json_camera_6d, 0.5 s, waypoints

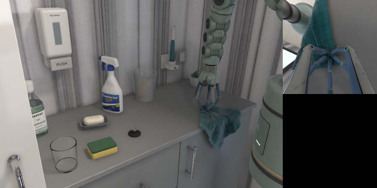R 313 72 1172, 0 92 38, -19 -38 91, 24, tips 0 -20 191, 16 -5 191, 10 14 191, -10 14 191, -16 -5 191. Camera 535, 0 -92 -39
{"arm": {"position": [0.313, 0.072, 1.172], "rotation": [-0.982, 0.069, -0.174, -0.187, -0.377, 0.907], "gripper": 0.024, "thumb": [0.000, -0.020, 0.191], "index": [0.016, -0.005, 0.191], "middle": [0.010, 0.014, 0.191], "ring": [-0.010, 0.014, 0.191], "little": [-0.016, -0.005, 0.191]}}

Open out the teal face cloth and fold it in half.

{"arm": {"position": [0.295, 0.063, 1.197], "rotation": [-0.984, 0.066, -0.166, -0.179, -0.378, 0.908], "gripper": 0.025, "thumb": [0.000, -0.020, 0.191], "index": [0.016, -0.006, 0.191], "middle": [0.010, 0.014, 0.191], "ring": [-0.011, 0.015, 0.191], "little": [-0.016, -0.006, 0.191]}}
